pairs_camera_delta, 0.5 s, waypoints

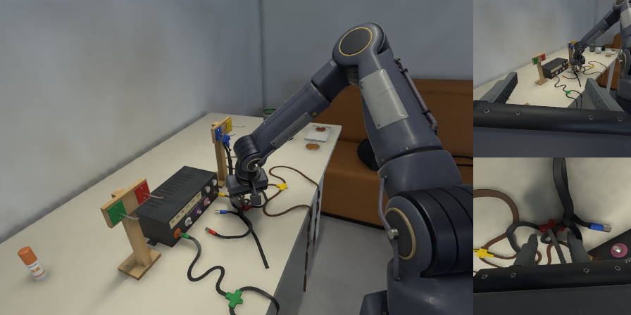R 26 133 804, -3 64 77, -96 20 -20, 47. L 27 184 30, -29 -38 88, 95 -1 31, 110. Camera 1315, -8 -87 -49

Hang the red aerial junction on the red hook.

R: position x=+1 y=+6 z=+3 | L: position x=+0 y=+0 z=+0 rotation rx=+0.0 ry=+0.0 rz=+0.0
